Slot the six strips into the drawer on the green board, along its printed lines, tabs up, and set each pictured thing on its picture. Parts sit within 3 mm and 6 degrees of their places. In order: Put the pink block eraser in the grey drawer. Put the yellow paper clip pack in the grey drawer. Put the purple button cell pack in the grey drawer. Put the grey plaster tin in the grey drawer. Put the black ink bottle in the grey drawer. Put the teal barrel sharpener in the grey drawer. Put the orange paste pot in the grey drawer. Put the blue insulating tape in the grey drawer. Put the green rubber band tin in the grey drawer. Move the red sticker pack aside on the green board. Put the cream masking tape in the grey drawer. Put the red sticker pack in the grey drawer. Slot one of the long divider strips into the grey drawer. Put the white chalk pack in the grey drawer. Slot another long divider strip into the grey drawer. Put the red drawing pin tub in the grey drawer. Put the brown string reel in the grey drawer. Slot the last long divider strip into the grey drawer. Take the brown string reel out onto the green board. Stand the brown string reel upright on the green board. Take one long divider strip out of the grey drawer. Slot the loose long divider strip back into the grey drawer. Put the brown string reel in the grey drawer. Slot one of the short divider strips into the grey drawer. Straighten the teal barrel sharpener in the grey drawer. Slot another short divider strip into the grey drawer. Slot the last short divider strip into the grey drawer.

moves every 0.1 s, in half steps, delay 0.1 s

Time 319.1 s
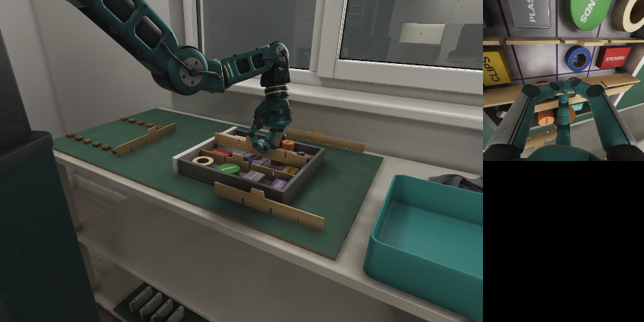C526 R515586445480595523453470583000t500494651i506503650m490506653e469526403

hold
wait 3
R500500498500498500500
hold
R500500498498498500500
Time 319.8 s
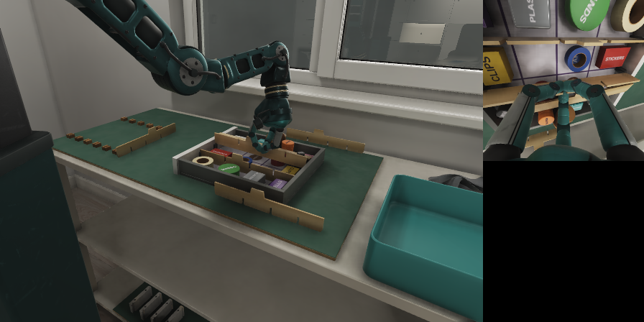C526 R515585445479595523453470583000t500494651i506503650m490506653e469526402

R500502500
hold
R500504500500500498500
hold
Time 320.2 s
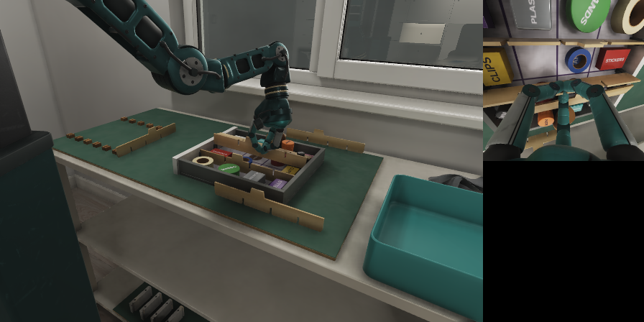C526 R515586444479595522452471583000t500494651i506503650m490506653e469526403

hold
R500500502
hold
hold
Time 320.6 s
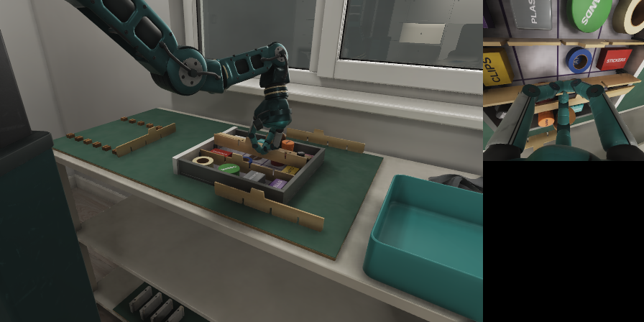C526 R515586444480596522452471583000t500494651i506503650m490506653e469526403

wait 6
R500500500500500498500
R500502500499500496500
R498504500501500496500
R498506500501500496500
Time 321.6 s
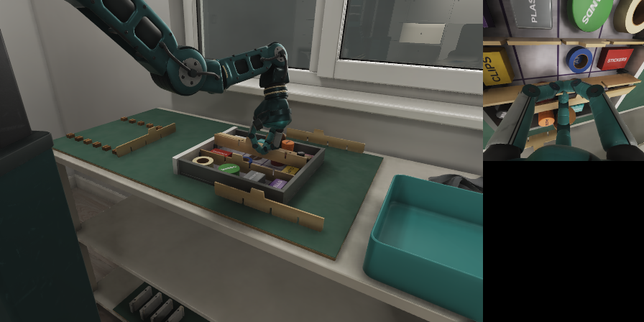C526 R515586445482596521452472583000t500494651i506503650m490506653e468527402

R500506500
R500506500500500498500
R500504502
hold
